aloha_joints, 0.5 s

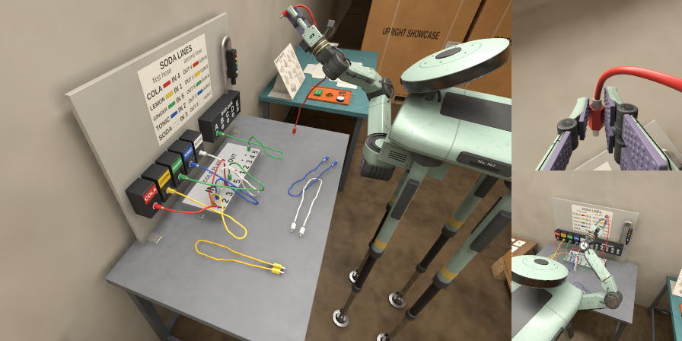R joints 74 111 -39 123 20 -69 -70, 662 -50 685, 81 -14 57, 19 -86 -48, 16. Torso joints 617. Base. Camera 170 938 915, 41 -62 -66, -84 -55 -1
[1.290, 1.940, -0.676, 2.141, 0.356, -1.198, -1.224, 0.14, 0.617, 0.000, 0.000, 0.000]

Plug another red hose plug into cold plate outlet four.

[1.291, 1.940, -0.675, 2.140, 0.358, -1.197, -1.226, 0.00, 0.617, 0.000, 0.000, 0.000]
